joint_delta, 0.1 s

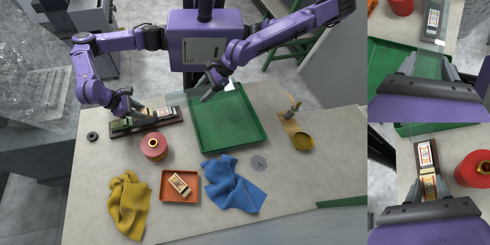R joints 112 74 79 104 99 107 -109, 439 -258 96, -17 56 -81, 96 29 0, 37. L joints 150 38 57 131 122 41 -12, 364 -13 131, 17 -57 -81, -96 -29 0, 62. Torso joints 587. Base. Camera 822 -58 683, -50 -4 -87, -3 100 -2

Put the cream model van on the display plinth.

R489505494508502480503463 L500500500500500500500490 B500500500
